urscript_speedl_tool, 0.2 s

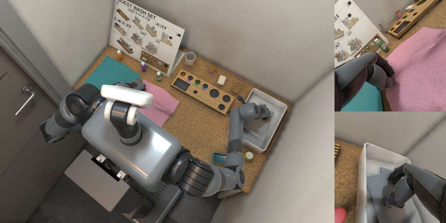R 474 1381 511, 0 100 -1, 94 0 35, 53, tips 17 12 123, 27 82 125, 6 81 125, -16 81 121. L -150 1390 639, 0 100 0, -62 0 -79, 8, tips 17 -35 123, 24 -58 124, 6 -62 124, -13 -55 121. Base. Camera 1408, 0 93 36, 100 0 0

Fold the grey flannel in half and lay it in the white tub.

speedl(in_tool([0.005, 0.003, -0.031, 0.03, 0.02, -0.04]), a=5) # right
rq_move(144) # right
set_thumb([0.000, 0.015, 0.000]) # right
set_index([0.000, -0.024, 0.001]) # right
set_middle([0.000, -0.011, 0.000]) # right
set_ring([0.000, -0.010, 0.000]) # right
speedl(in_tool([0.000, 0.000, 0.000, 0.00, 0.00, 0.00]), a=5) # left
rq_move(228) # left
set_thumb([0.000, 0.000, 0.000]) # left
set_index([0.000, 0.000, 0.000]) # left
set_middle([0.000, 0.000, 0.000]) # left
set_ring([0.000, 0.000, 0.000]) # left
set_base([0.000, 0.000, 0.00])
